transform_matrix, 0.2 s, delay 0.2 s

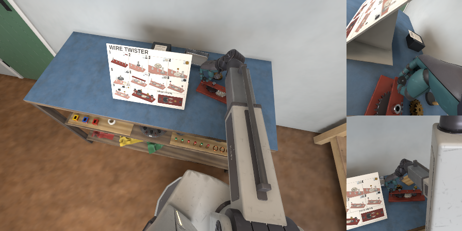R 614 408 921, -1 -1 -100, 15 99 -1, 18, tips 14 30 122, 24 63 123, 6 64 122, -8 30 73, -16 31 64. Base. Head 34 63. Camera 6 208 1663, 37 26 -89, 57 -82 0
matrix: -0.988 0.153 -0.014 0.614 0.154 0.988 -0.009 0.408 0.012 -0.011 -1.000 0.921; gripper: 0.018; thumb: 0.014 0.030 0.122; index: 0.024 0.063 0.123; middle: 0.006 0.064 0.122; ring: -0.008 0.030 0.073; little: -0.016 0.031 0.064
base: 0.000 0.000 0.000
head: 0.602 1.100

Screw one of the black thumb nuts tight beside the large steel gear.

matrix: -0.679 0.734 0.001 0.614 0.734 0.679 -0.006 0.409 -0.006 -0.003 -1.000 0.922; gripper: 0.020; thumb: 0.014 0.029 0.122; index: 0.024 0.064 0.123; middle: 0.007 0.064 0.122; ring: -0.008 0.031 0.075; little: -0.017 0.031 0.065
